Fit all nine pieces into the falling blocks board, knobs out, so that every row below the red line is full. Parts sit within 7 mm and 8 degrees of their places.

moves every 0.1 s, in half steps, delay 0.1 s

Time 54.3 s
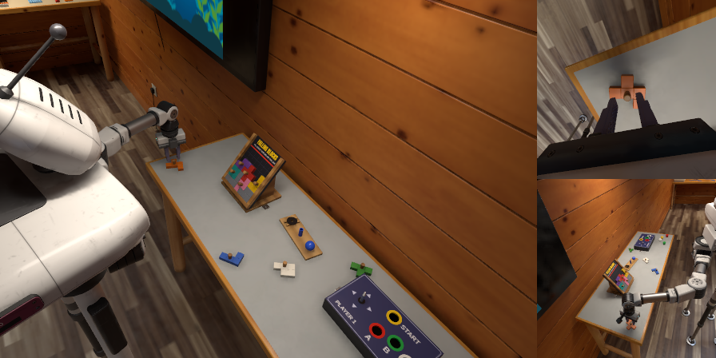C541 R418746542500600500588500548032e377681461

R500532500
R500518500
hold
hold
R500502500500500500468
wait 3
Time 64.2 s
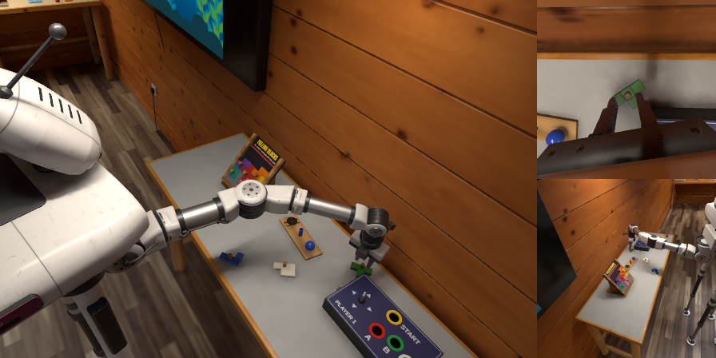C541 R599744422511598513575500434032e502681425

R503536500
R500528500
R500516500
hold
hold
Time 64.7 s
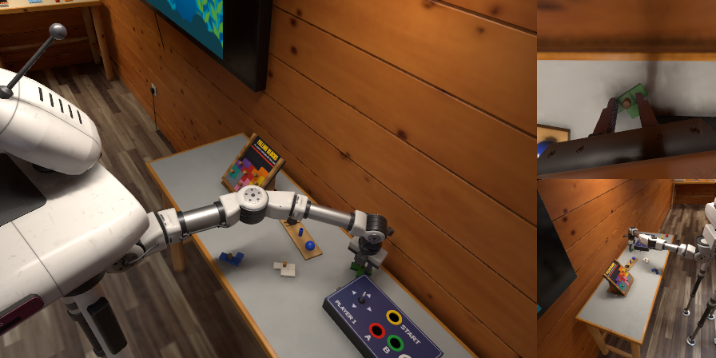C541 R599751422511598513575500434032e503685424

R500500500499500498468
hold
hold
hold
hold
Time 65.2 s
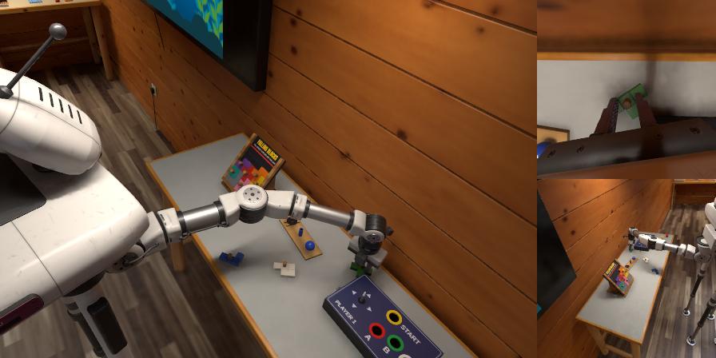C541 R599751422512598513575499434023e502685425

hold
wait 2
R500486500
R498468501
R489438509502496499500
R475420520502494496500
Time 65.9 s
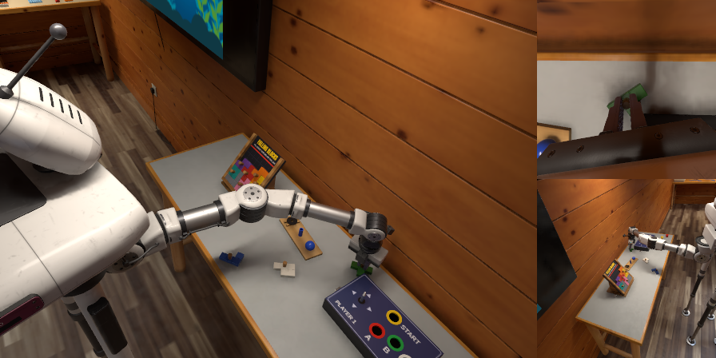C541 R599748422512598513575499434012e502683425

R451424541504488492500
R428446557506482488500
R414466568507480487500
R409474569507478487500
R409476572506478485500
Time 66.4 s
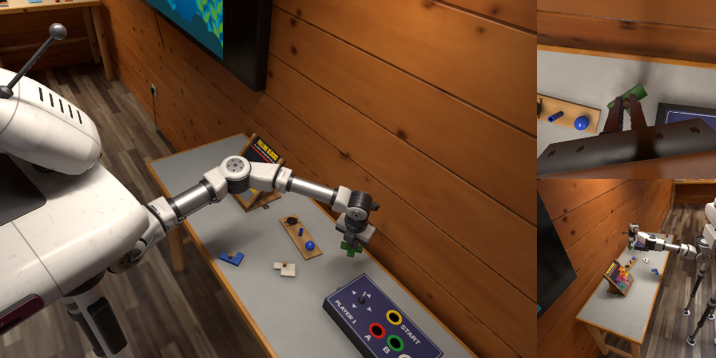C541 R586733432518597519582496443012e488672444

R409478572508478484500e393474574
R409478572508480484500
R409478569505480483500
R409476572505480483500
R409476572505480483500
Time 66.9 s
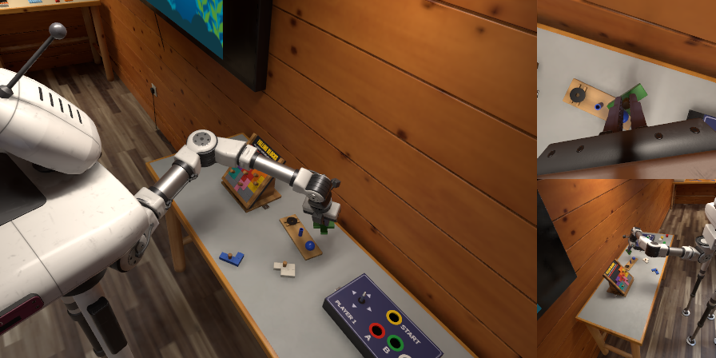C541 R563727450528592528590486458012e461664461

R411476571506480482500
R411478571505480481500
R409478569502480480500
R408476570502482480500
R409476569502482480500
